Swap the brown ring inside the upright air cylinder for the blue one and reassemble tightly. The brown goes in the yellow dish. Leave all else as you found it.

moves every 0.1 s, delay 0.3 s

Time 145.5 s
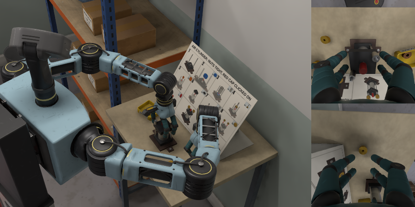C544 R544803489496600507416500446035t519475631i519525631m481525631r481475631e532734411 L511797518500600500451500587072t519544631i519456631m481456631r481544631e441737549

L498463500
L493455501
L486453504
L473462509e484481522
L460474514
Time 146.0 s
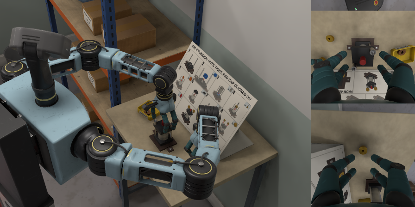C544 R544803489496600507416500446035t519475631i519525631m481525631r481475631e532734411 L511786518500600500450500587072t519544631i519456631m481456631r481544631e440733550

L448487518
L439496520
L435501522500500501500
L433504522
L433505522e445504534
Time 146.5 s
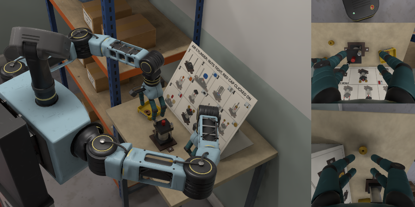C544 R544803489496600507416500446035t519475631i519525631m481525631r481475631e532734411 L495776524501600500451501587072t519544631i519456631m481456631r481544631e429728563

L433505522e443503529
L433504522e439501525
L434504522
L439504520
L446503517
